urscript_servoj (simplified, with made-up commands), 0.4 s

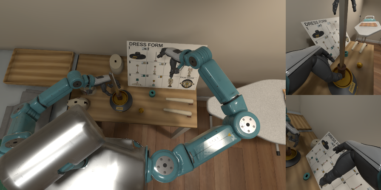R joints 91 66 -78 103 98 -60 12, 501 -253 299, -13 23 -97, 88 48 0, 96, tips 15 -11 123, 24 105 124, 6 106 126. L joints 43 33 -54 105 68 -54 25, 417 6 134, -34 -48 -81, -80 60 -1, 30, tips 15 -16 124, 15 -78 126, 7 -43 69. Torso joints 350. Base. Camera 70 -178 1095, 33 3 -95, 7 -100 -1
right: servoj([1.5931, 1.1442, -1.3641, 1.7977, 1.7056, -1.0406, 0.2128])
right: rq_move(0)
right: set_thumb([0.015, -0.011, 0.123])
right: set_index([0.024, 0.105, 0.124])
right: set_middle([0.006, 0.106, 0.126])
left: servoj([0.7437, 0.5687, -0.9350, 1.8410, 1.1881, -0.9444, 0.4370])
left: rq_move(176)
left: set_thumb([0.015, -0.016, 0.124])
left: set_index([0.015, -0.078, 0.126])
left: set_middle([0.007, -0.043, 0.069])
set_torso([0.350])
set_base([0.000, 0.000, 0.0000])

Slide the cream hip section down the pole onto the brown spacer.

right: servoj([1.7210, 0.7635, -1.4223, 1.5849, 1.5590, -1.1090, 0.1388])
right: set_thumb([0.015, -0.012, 0.123])
right: set_index([0.024, 0.105, 0.125])
right: set_middle([0.006, 0.107, 0.126])
left: servoj([0.8379, 0.6571, -0.8697, 1.8436, 1.3451, -1.0132, 0.4044])
left: rq_move(169)
left: set_thumb([0.015, -0.014, 0.124])
left: set_index([0.015, -0.079, 0.126])
left: set_middle([0.006, -0.044, 0.074])
